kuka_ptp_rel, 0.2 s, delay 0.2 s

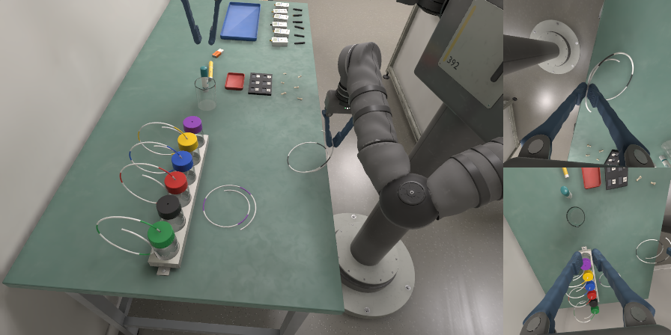R joints 95 37 -76 62 137 -136 4, 650 -334 1093, -1 0 -100, -95 31 0, 20. L joints 63 4 -81 111 116 -135 47, 331 -84 879, 1 1 -100, 97 -25 1, 2. Camera 727 450 1490, -18 -61 -77, -97 24 3

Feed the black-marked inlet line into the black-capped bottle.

R: GRIP(20.6)
L: PTP_REL {A1 4.95, A2 -0.29, A3 1.07, A4 -4.47, A5 4.02, A6 -2.18, A7 -8.67}
L: GRIP(0.0)
